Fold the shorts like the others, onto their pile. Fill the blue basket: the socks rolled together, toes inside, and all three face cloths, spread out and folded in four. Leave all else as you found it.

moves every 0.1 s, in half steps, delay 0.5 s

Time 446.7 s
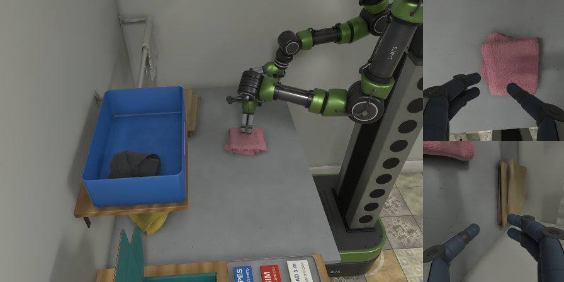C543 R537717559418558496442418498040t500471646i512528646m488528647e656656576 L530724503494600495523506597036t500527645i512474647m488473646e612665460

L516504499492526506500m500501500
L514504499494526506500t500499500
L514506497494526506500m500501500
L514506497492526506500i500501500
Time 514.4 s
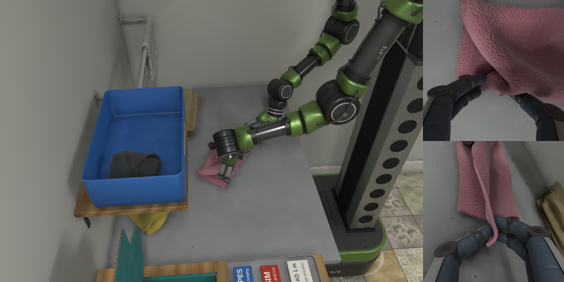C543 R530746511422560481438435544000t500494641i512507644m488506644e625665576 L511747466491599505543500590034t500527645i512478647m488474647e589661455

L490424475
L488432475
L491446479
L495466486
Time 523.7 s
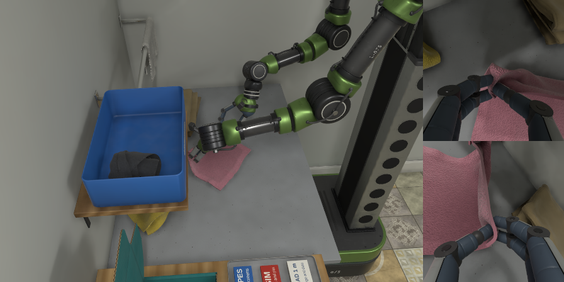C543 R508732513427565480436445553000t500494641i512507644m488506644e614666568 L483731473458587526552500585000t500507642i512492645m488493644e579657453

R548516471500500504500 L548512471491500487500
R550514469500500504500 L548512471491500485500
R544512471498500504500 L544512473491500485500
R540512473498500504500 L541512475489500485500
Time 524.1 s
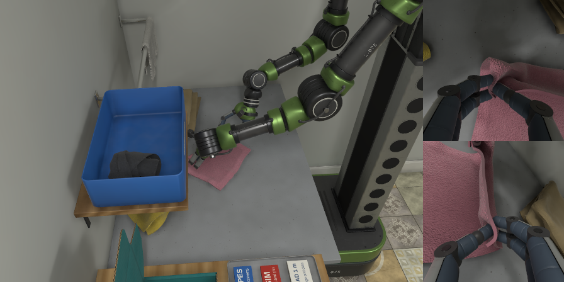C543 R509738511426564480437444554000t500494641i512507644m488506644e613666568 L484738472463590524554500584000t500507642i512492645m488494644e575655453

R537512476498500504500 L537510478489500485500
R535512478 L535510480489500487500
R533510478500500504500 L533508482491500487500
R531510480500498504500 L531510484491500487500
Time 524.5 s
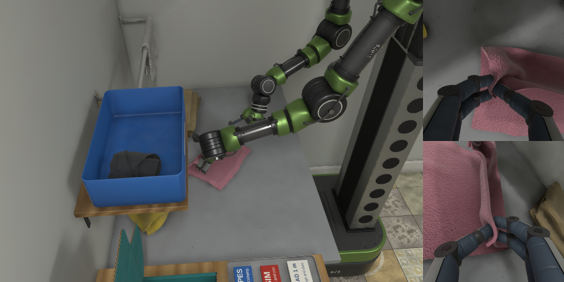C543 R516740506425562480438443554000t500494641i512507644m488506644e616666570 L492740467471594519554499584000t500507642i512492645m488494644e578657453

R529512482500498506500 L527512484491500487500
R527512484 L525514486491500485500
R525514486498500504500 L521514487491500487500
R521512489498500504500 L519512489491500487500
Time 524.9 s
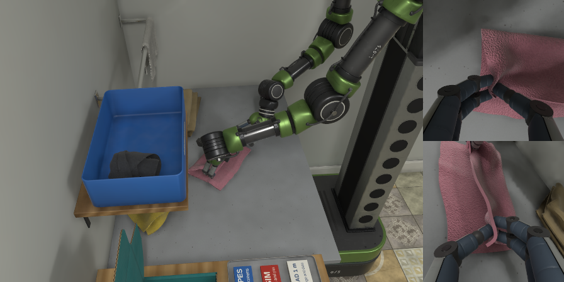C543 R522742502423561480440442554000t500494641i512507644m488506644e618666571 L497742464478597514553500584000t500507642i512492645m488494644e580657453

R517510491498500504500 L515512491491500489500
R514508493500500504500 L512508495493500488500
hold
R506502498500500502500
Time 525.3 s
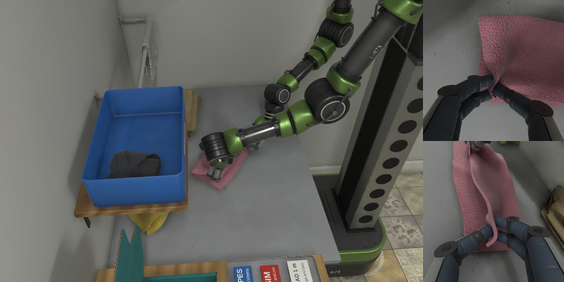C543 R526745499422559479441440554000t500494641i512507644m488506644e618666572 L502745461486599509553500585000t500507642i512493645m488494644e579657452

hold
hold
L502498500
hold
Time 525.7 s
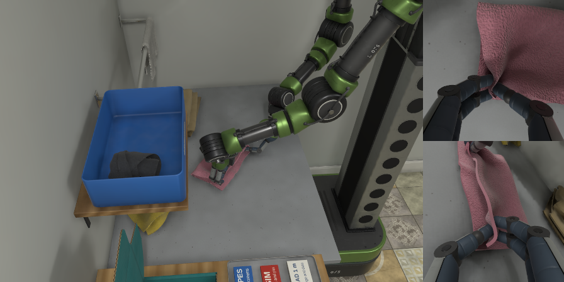C543 R528746498421557479442439554000t500494641i512507644m488506644e619666572 L504746460492600505553500585000t500507642i512493645m488494644e577656452

hold
R502498500502502498500 L504500500
L506500498
R504496498504504498500 L508500498
Rt500512494i500491496m500489495 L508498496t500487494i500512495m500509496
R504496500t500511495i500492497m500491496 Lt500490496i500509496m500507497
R504496500t500510496i500493498m500491497 Lt500491497i500509497m500506498
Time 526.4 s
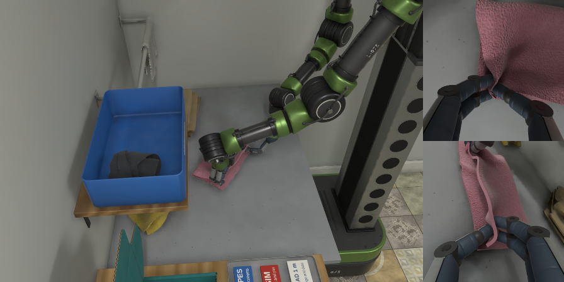C543 R528746498420557479442439554000t500494641i512507644m488506644e618666572 L504746460493600505553500585000t500507642i512493645m488494644e577656452

Rt500504499i500497499m500496499 Lt500497499i500504499m500502500
R502496502t500495502i500504501m500505501 L502498500t500506502i500495501m500494502
R502496502t500491503i500508502m500508502 Lt500510503i500491501m500491502
R502494502t500488503i500510502m500511501 Lt500512502i500490501m500489501
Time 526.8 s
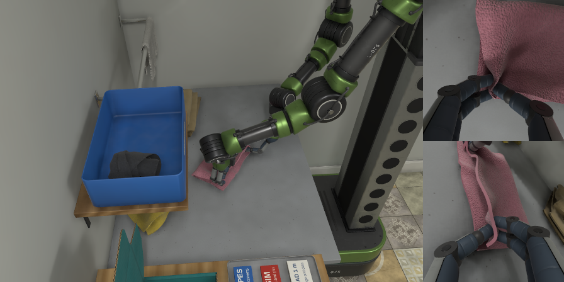C543 R529746497421558482443439554000t500494641i512507644m488506644e618666572 L505747459493600505553500585000t500507642i512492645m488493644e578656452

Rm500508501 L500498498t500510502i500491501m500491501
R502496502t500496501i500504501m500504501 Lt500508500i500495500
Lt500505500m500497500
Lt500504500
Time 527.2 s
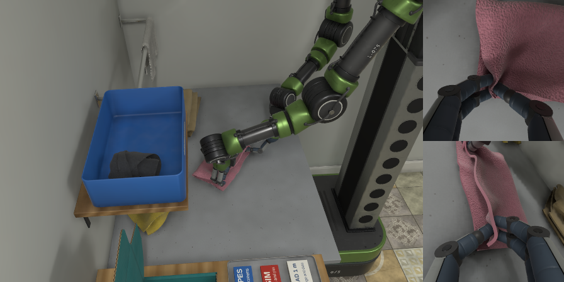C543 R529746497421558482443439554000t500492643i512509645m488509645e618666572 L505746459493600505553500585003t500510644i512490646m488491646e578656452

hold
R502498500500500498500t500499500i500501500m500501500 Lt500504500i500497500m500497500
R506496498500500494500
R508496496501500490500t500498500i500502500m500502500 L500500498t500505500i500495500m500495500
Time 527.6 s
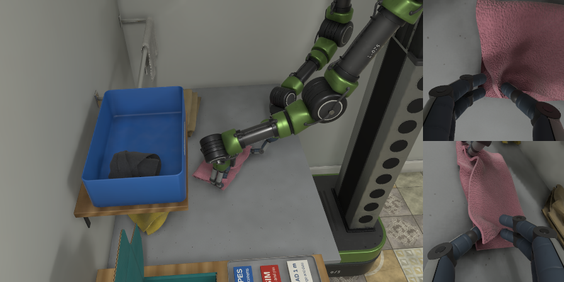C543 R529745498421558482442439554018t500482645i512517647m488517647e619666573 L505746458493600505553500585024t500522645i512481647m488481647e577656452

R512496493501500488500t500498500 L498500496t500502500i500496500
R515496489501500486500t500497500i500502500m500502500 L496498494t500503500i500494500m500495500
R521496487501500484500t500498500 L496498494m500496500
R523496485501500482500t500498500i500502500m500503500 L496498492t500504500i500494500m500494500
R523496485501500482500i500502500 L496498492
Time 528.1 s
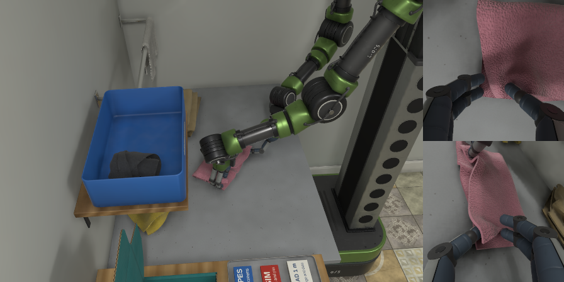C543 R529745497422560482441440554020t500481646i512518647m488518647e619666573 L505746458493600505553500585031t500526645i512478647m488478647e577656452

R521496487501500484500t500498500i500503500m500503500 L496496492t500505500i500495500m500494500
R519496489499500486500 L498496492i500496500
R517494489499500488500t500497500i500503500m500502500 L499494490500500502500t500503500
R517484491 L503484488502500504500i500498500
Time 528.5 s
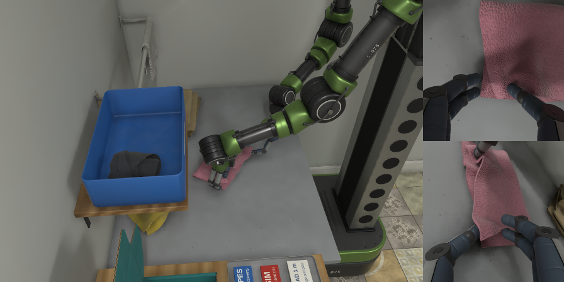C543 R532745496427566482437444554024t500478646i512520647m488520647e618666572 L504747457493600505553499585040t500530645i512472647m488473647e576655452

R515472491t500497500i500502500m500502500 L505468486504500508500t500501500i500498500m500499500
R516456493 L507448484507500512500t500501500m500499500
R514444493t500498500i500502500m500503500 L509432481507500514500t500502500m500498500
R512438495 L509424481509500513500t500501500
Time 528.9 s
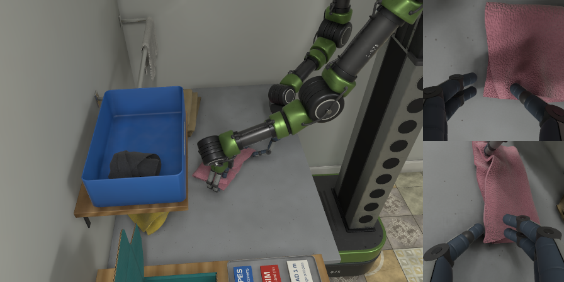C543 R535744493433572483432450554029t500476646i512523647m488523647e617666571 L503746456493600505553499585050t500534645i512467647m488467647e575655451

R510440497t500498500i500503500m500503500 L509426483509500513500t500501500i500499500
R508450498 L507438486509500511500
R506462498 L505456490507500510500
L504474496
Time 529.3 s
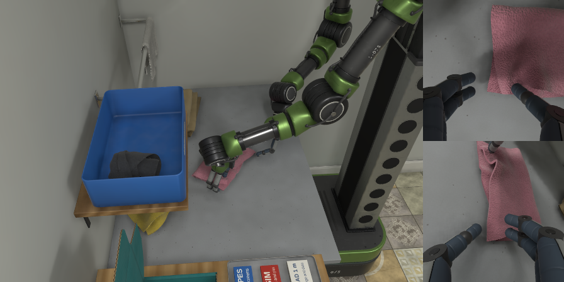C543 R537740492435574482431452554034t500473646i512525647m488525647e618666573 L503741454489599508553500585053t500535645i512465647m488466647e581658450

hold
hold
R502498502
hold
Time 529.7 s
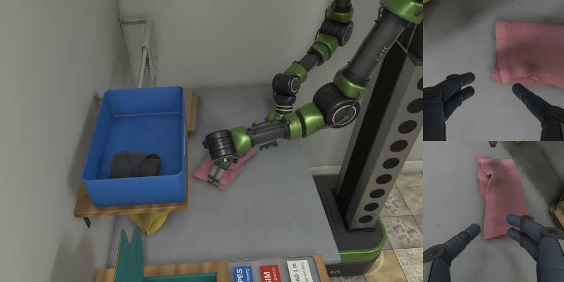C543 R539731491435574482431452554039t500472646i512528647m488528647e619665574 L504730451481597512553500585055t500536645i512465647m488465647e588660450

hold
R502498506502498502500 L502500506494500500500
R503496512504496504500 L501504516488500501500
R503494524508492505500 L502510530482500499500
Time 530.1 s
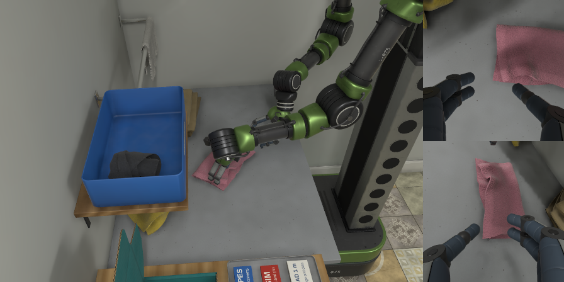C543 R539729491435574482431452554040t500471646i512528647m488528647e620665574 L504728450480597513553499585055t500536645i512465646m488464647e589661450

R506490538508490507500 L503518542478500499500
R507486552510488507500 L505524552476498499500
R508482564511488509500 L503528556474498500500
R511480575513486509500 L503528550476498501500
R511478583515486511500 L502528540478500501500
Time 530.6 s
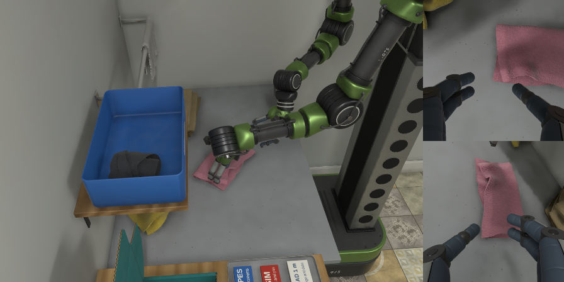C543 R539728492434573483430450551040t500471646i512528647m488528647e620665575 L504728452480598509553504585055t500536645i512465646m488464647e589661451

R512476589515486511500 L503530524486500501500
R512474593515484511500 L503530512
R512474595515484511500 L502532502
R514474597517484511500 L500534496
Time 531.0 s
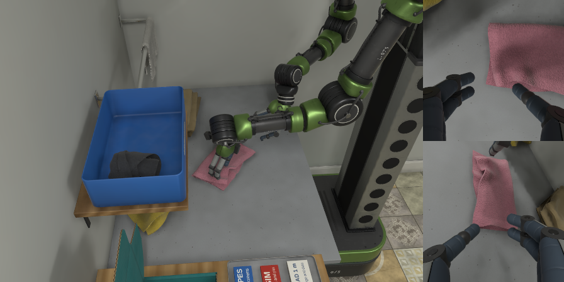C543 R540726502432571482430444543040t500471646i512528647m488528647e626664580 L504733460480598495553515584055t500537645i512465646m488464647e591662456

R514474597517484513500 L500534494
R514474593517484513500 L498532494
R511476587515486511500 L498526496
R511478581515486511500 L498518496
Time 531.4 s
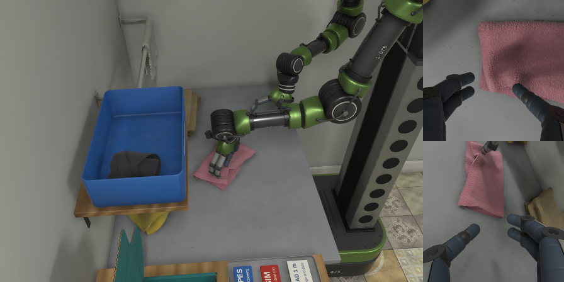C543 R542722516430569481430437532040t500471646i512528647m488528647e636662585 L504738463480597489553520583055t500537645i512465646m488464647e591662457

R510482571513488509500 L496504500
R508484562513488509500 L494486502t500501500
R507488546510490507500 L492474504
R506490534510490507500 L492468506
